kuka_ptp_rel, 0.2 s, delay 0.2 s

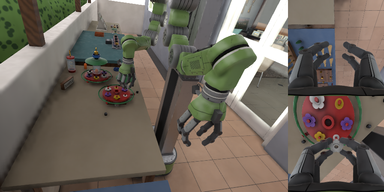R joints -56 -26 62 63 137 123 -23, 283 103 125, 0 0 -100, -81 -58 0, 17, tips 19 -15 146, 18 17 146, -18 17 146, -18 -16 146. L joints 83 1 62 53 70 -159 -16, 133 655 269, 0 0 -100, -100 3 0, 36, tips 18 26 146, 18 -26 146, -18 -26 146, -18 26 146. Torso joints 842. Base. Camera 390 944 611, -22 -81 -54, -97 18 13

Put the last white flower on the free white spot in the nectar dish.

R: PTP_REL {A1 -0.05, A2 1.09, A3 -2.46, A4 -0.40, A5 1.63, A6 -2.70, A7 1.08}
R: GRIP(2.1)
L: GRIP(36.1)
